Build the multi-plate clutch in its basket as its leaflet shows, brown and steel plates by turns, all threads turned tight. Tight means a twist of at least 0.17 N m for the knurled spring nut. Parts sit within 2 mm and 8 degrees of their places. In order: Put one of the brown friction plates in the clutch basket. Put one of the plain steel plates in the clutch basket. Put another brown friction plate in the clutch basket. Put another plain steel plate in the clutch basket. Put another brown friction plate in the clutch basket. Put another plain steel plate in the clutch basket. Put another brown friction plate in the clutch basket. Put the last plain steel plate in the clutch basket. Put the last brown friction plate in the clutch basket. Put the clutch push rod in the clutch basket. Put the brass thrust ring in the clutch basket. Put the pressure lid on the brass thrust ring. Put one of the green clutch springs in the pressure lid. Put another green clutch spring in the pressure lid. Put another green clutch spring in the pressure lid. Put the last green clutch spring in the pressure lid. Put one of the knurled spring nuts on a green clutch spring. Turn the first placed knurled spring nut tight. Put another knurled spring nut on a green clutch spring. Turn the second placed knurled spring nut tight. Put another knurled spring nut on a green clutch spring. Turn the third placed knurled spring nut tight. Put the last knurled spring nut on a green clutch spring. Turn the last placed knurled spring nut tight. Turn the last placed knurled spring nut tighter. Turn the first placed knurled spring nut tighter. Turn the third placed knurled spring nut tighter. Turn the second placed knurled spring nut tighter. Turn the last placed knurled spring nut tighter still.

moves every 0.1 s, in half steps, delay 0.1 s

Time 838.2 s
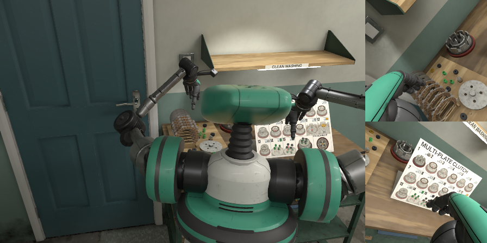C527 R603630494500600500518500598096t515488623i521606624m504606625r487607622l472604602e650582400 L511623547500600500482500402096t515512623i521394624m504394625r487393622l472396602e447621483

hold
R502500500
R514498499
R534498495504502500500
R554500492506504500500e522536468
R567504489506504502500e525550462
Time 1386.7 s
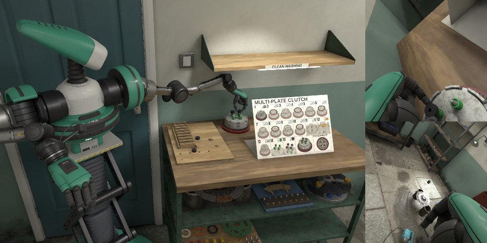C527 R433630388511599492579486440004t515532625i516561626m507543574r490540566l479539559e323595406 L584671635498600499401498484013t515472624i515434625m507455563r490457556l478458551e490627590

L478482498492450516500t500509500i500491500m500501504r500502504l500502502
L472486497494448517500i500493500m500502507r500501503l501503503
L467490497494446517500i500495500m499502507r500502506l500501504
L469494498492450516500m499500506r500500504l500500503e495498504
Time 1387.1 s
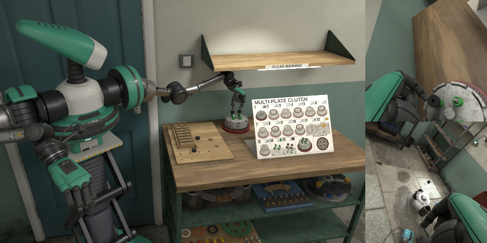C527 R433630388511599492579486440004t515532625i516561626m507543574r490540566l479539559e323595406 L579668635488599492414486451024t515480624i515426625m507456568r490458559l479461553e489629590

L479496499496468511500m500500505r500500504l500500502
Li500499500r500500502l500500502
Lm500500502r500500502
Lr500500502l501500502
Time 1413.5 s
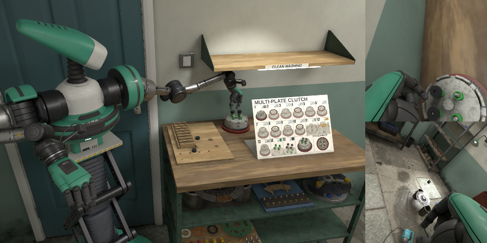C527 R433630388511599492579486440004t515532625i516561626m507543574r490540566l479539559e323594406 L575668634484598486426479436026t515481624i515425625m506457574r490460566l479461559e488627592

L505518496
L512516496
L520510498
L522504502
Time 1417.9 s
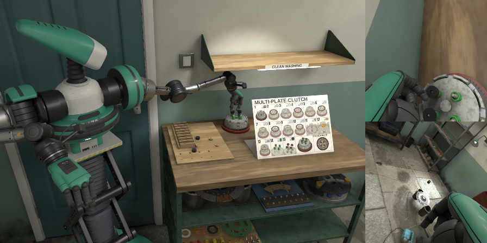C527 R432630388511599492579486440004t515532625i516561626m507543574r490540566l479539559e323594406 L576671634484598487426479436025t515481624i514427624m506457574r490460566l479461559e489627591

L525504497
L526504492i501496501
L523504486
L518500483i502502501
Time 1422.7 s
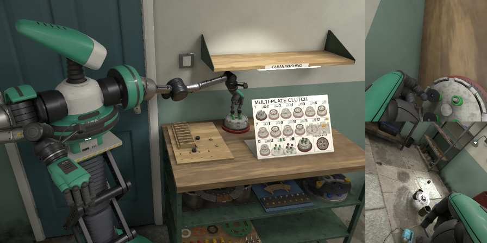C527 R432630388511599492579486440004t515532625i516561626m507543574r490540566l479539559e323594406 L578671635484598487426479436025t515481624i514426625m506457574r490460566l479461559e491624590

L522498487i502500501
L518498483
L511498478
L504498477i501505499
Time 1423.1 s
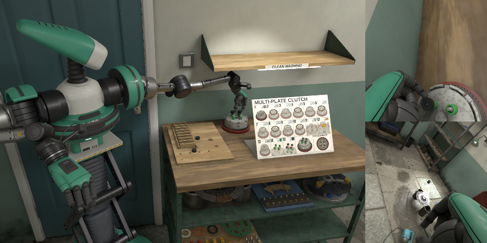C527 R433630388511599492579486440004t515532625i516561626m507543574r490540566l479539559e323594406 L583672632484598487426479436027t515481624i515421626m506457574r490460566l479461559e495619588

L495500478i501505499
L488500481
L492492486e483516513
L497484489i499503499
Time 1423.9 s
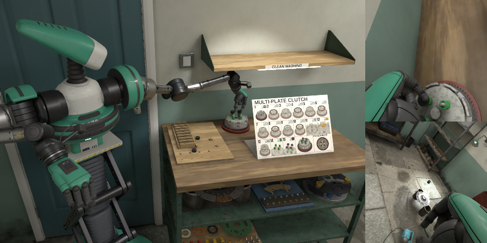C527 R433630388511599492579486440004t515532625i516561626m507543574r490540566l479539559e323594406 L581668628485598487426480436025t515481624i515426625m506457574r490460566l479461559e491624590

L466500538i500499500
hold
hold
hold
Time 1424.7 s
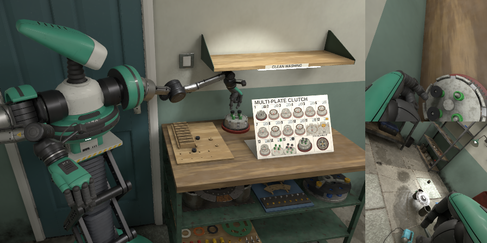C527 R433630388511599492579486440004t515532625i516561626m507543574r490540566l479539559e323594406 L575668634484598487426480436026t515481624i515425625m506457574r490460566l479461559e487627593

L532506501515448490500t500495500i500504500
L533510499517448491500t500496500i500504500
L526516499517448491500t500501500i500499500
L518518501515452490500t500496499i500504499m500500499r500500499
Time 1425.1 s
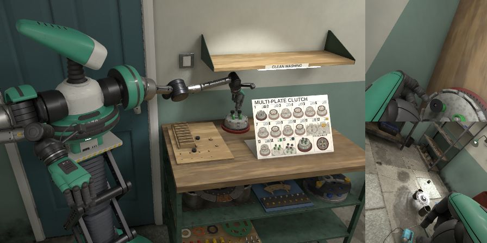C527 R433630388511599492579486440004t515532625i516561626m507543574r490540566l479539559e323594406 L582670635495600494455492411017t515475624i516430625m506457574r490460566l479461559e491625589

L509518501510464492500t500499500i499501500m500500501r500501500
L502518501506480494500t500497500i500502500m500499500r499500500
Lt501493499i501506499m500500498r500500498l500500499
Lt500501500i500501500m499500500r500499500l500500501
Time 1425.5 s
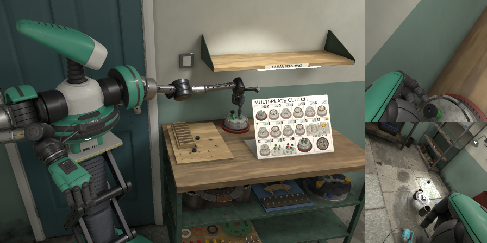C527 R433630388511599492579486440004t515532625i516561626m507543574r490540566l479539559e323594406 L584673635501600500475500403014t515473624i515431625m506456574r490460566l478461559e496623585

Lt500498500i500501500m500500501l501500500
Lt500502500i499498501r500500501l501500501
L500500500t500499501i499500501
L499500502500504500500t500501500i500503500
L501500503500508500500i500505500
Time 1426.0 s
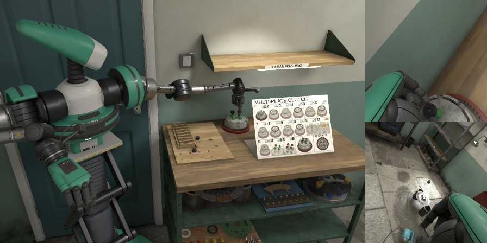C527 R433630388511599492579486440004t515532625i516561626m507543574r490540566l479539559e323594406 L584674635501600500475500403013t515473625i515432626m506456574r490460566l479461560e496623585

L501502503499516502500i500506500
L500502500499528502500
L501502498499556502500i500504500
L500500500500580500500t500494499i501507498m500500499l500500499
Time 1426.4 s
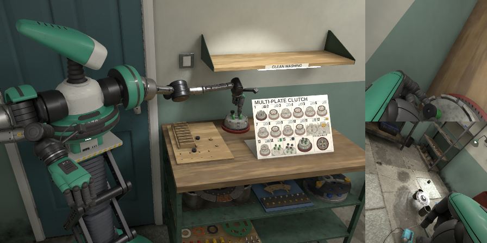C527 R433630388511599492579486440004t515532625i516561626m507543574r490540566l479539559e323594406 L584674635500600500459500409012t515474624i515437626m506456574r490460566l479461560e493625587

L499498502498594499500t501488497i502513495m500500497r500500497l500500497
L497498501498598499500t501483495i503518493
L498498499500596500500m500500497r500500497l501500497
L499498497501592498500m500500497r500500497e515464507
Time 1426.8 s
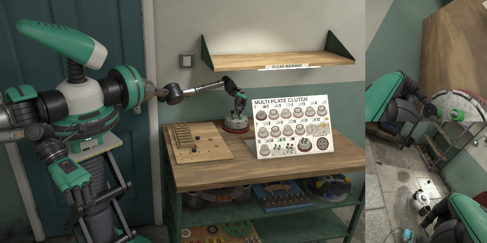C527 R433630388511599492579486440004t515532625i516561626m507543574r490540566l479539559e323594406 L584674635499600499411499454009t516471624i515438625m506456572r490460563l479460557e485631593

L499496497499566497500m500500497l501500498
Lm500500497r500500497l500500498
hold
L500496500500500500500m500500497r500499497l500500498
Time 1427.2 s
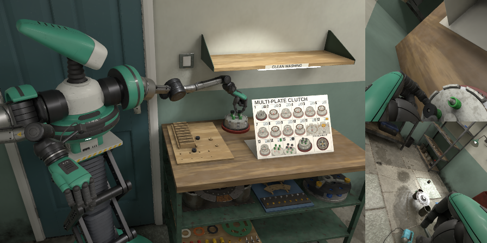C527 R433630388511599492579486440004t515532625i516561626m507543574r490540566l479539559e323594406 L584674635501600500401501490009t516471624i515438625m507456568r490460560l479460554e487625594

hold
Lm500500497r500499498l500499498
Lt500486496i503515495
L500496500500496500500t500494499i501507498m500500499l501500500
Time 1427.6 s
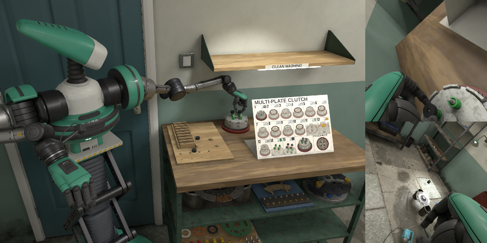C527 R433630388511599492579486440004t515532625i516561626m507543574r490540566l479539559e323594406 L584674635500600500401500490009t516471624i515438625m507456565r490459557l479460552e487625593

L501496498500490500500t500501500i499500500m500500502r500500501l500501501
L499498497500464500500i499499500m500500502e486532501
L498500499500430500500t500501500i500498500e485550491
L499500502500406500500t500501500i500498500
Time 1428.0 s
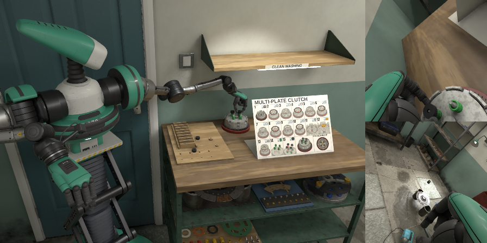C527 R433630388511599492579486440004t515532625i516561626m507543574r490540566l479539559e323594406 L584674635500600500404500472012t516473624i515437626m507456566r490459558l478460553e486628594

L499500502500396500500t500502500
L500500500502404501500
L500500500502424501500t501500500
L499498502500440500500t500498500i500498500m500500502r500501502l501500502
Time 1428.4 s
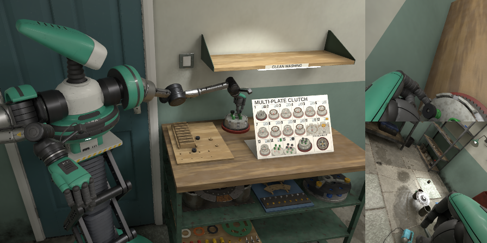C527 R433630388511599492579486440004t515532625i516561626m507543574r490540566l479539559e323594406 L585674635500600500443500418015t516475624i515435626m507456566r490459558l478461553e488631590

L500500500500446500500t500499500m500501503r500502503l501500503
L499498502500458500500t499500500i500498500m500501504r500502503l501501503
L498496503500478500500m500501504r500500502l500501502
L497498501500494500500r500500502l500500502
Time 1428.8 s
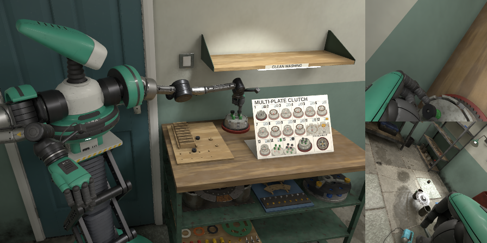C527 R433630388511599492579486440004t515532625i516561626m507543574r490540566l479539559e323594406 L584674636500600500474500403015t516474624i515433626m507457570r491461561l479461556e496623584

Lm500500502l500500502
Lm499499502r500500502
Ll500500501
Lt500496500i500506500m500500502r499499503l500500502
L503500499
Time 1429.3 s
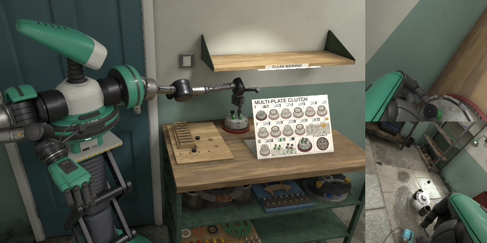C527 R433630388511599492579486440004t515532625i516561626m507543574r490540566l479539559e323594406 L584674636500600500475500403015t515475624i515432626m506457573r491461564l479461558e496623583

Lt499501500i500506500m500500501
L500500500502502501500t500497500i500505499
L500502500502504501500t502486497i502513496m500500498r500499498l500499498
L500500500500506500500t503477493i504521492m500500497r500500497l501500497
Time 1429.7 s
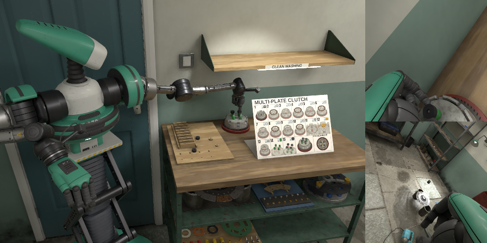C527 R433630388511599492579486440004t515532625i516561626m507543574r490540566l479539559e323594406 L584674636500600500475500403012t515474624i515437626m506457574r490460566l478461560e497623583

L500500500498508499500t503477492i504521491m500500497r500500497l501499497
L500500500500514500500t503476492i504522491m500500497r500500497l501499497
L501500498500526500500m500500497r500500497
L501500498500542500500t503475491i502524490m500500497r500500497l500500498
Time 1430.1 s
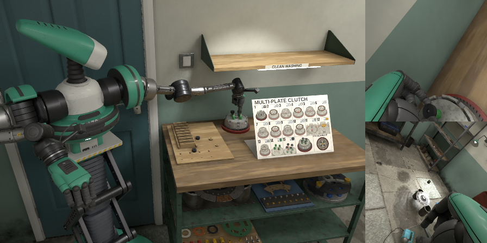C527 R432630388511599492579486440004t515532625i516561626m507543574r490540566l479539559e323594406 L584674636500600500468500405009t515471624i518439625m506457571r490460562l479460556e495625585

L502500501500554500500t504474491i500524489m500500497r500500497l500500498
L501500503500560500500t505481494i498519493m500500497l500500498
L498500503499562502500t504479494i501519493m500500497r500499497l500499498
L496498502500562500500t501477492i504521492m500500497l500499498
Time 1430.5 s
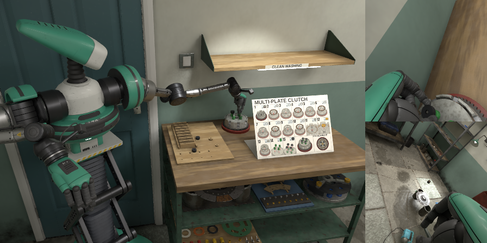C527 R433630388511599492579486440004t515532625i516561626m507543574r490540566l479539559e323594406 L585674635500600500437500422007t517470624i516440625m506457567r490460559l479460553e488631590

L496500502500562500500t499475491i505523490
L498500503500562500500t497476491i504524490m500499498r500499499l500499499
L498500503499562502500
L498500503500562500500m500499499r500499499
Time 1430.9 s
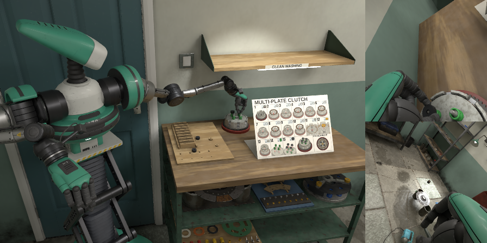C527 R433630388511599492579486440004t515532625i516561626m507543574r490540566l479539559e323594406 L585674635500600500410500457007t521470624i516440625m506456564r490459557l478459552e485632592

L499498502498552499500
L501498503498528499500
hold
hold
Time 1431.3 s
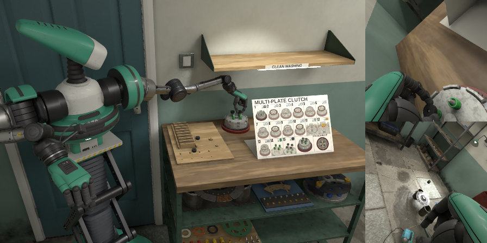C527 R433630388511599492579486440004t515532625i516561626m507543574r490540566l479539559e323594406 L585674635500600500401500490008t520470624i521440626m506455563r490458556l478458551e489625592

L500500500t497480493i499520491r500499500
Lt499492498i499507497
L500500500502494501500t500501500i500499500r500501500
L500500500502484501500t500501500r500501500
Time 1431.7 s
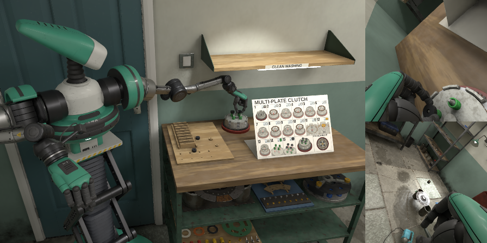C527 R433630388511599492579486440004t515532625i516561626m507543574r490540566l479539559e323594406 L585674635501600500400501490008t520471624i520440626m506455563r490457556l478458551e488626592

L500500500500458500500t500501500i501499500
L499500502500432500500t500502500i500498500
L499500502500418500500t500504500i500495500m500500501r500500501l500500501
L500500500500414500500t498503500i498494500m500501505r500500503l501502503
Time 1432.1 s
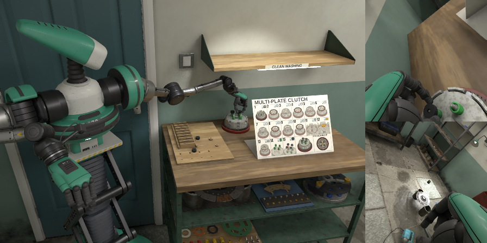C527 R433630388511599492579486440004t515532625i516561626m507543574r490540566l479539559e323594406 L585674635500600500405500470012t520473625i521438626m506455563r490458556l478458551e485631593

L501500498500414500500t497501500i496496500m500502507r500501504l501503504
L502500501500420500500t496499500i496498500m500501507r500501507l500501504
L501498503501448498500t497498500i497500500m500500506l500500503
Li498500500r500500504l500500503
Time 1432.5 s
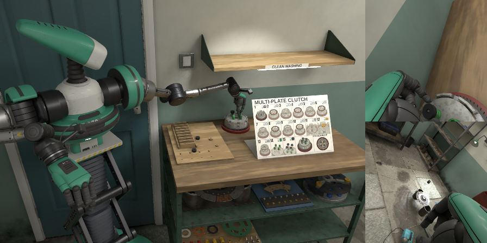C527 R433630388511599492579486440004t515532625i516561626m507543574r490540566l479539559e323594406 L585674635499600500444500417016t517476625i517432626m506457570r490459561l478461555e489630589

L497500501500496500500
Lm500500501r500500502l500500502
hold
Lt500496500i500504500l501500501
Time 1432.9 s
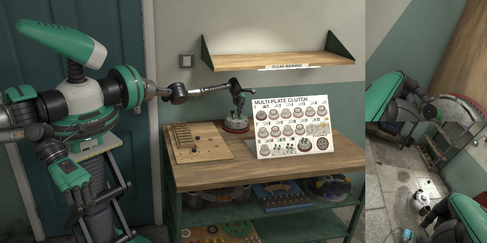C527 R433630388511599492579486440004t515532625i516561626m507543574r490540566l479539559e323594406 L584674636500600500453500412016t516475625i515432626m507457573r490459566l478461559e491629588

L501498498t500494500i500507500
L501498498498502499500t499499500i500507500
L500498500i500507499
L499500502500504500500t501492498i501508498r500500499
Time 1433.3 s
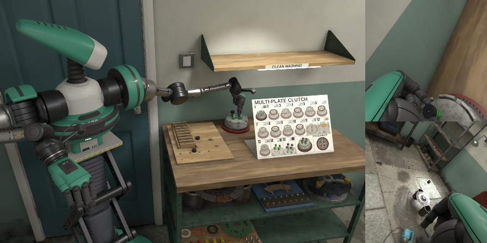C527 R433630388511599492579486440004t515532625i516561626m507543574r490540566l479539559e323594406 L585674635500600500452500412012t515473625i515436626m507457574r490459566l479461559e491629588

L500500500499506502500t502481495i503516494m500500498r500500497l500500498
L499498497500506500500t502472491i504524490m500500497
L499498497500510500500t502472490i504525489m500500497r500500497l500500497
L500498500500518500500m500500497r500500497
